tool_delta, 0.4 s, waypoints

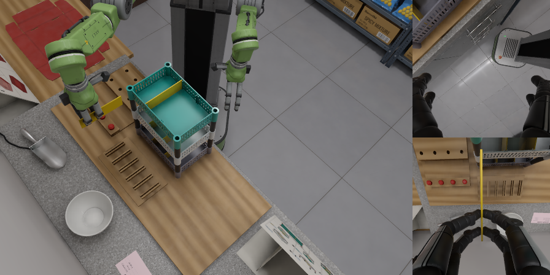R -288 888 545, -2 100 -1, 66 0 -75, 0, tips 18 -5 145, 18 7 146, -18 7 146, -18 -5 145. L 156 1052 783, -7 100 0, -3 0 100, 126, tips 18 91 135, 18 -91 135, -18 -92 135, -18 91 135. Base. Camera 1184, 6 88 48, 100 -6 0

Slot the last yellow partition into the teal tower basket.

R541533433500500500500t500528481i500461470m500460470r500538472 L500500500i500500500m500501499r500500500 B500500500
